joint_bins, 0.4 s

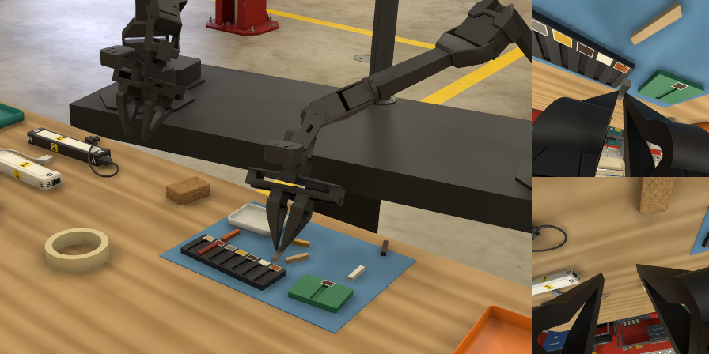R joints 39 8 110 -25 49 67, 426 -256 120, 41 -8 -91, 23 97 1, 40. L joints 45 46 64 -36 49 66, 563 92 57, 60 2 -80, -3 100 0, 7. Camera 1523 501 657, -82 -37 -43, -43 90 3

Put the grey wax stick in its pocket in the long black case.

128 128 128 128 128 128 153 138 156 78 155 131 80 8
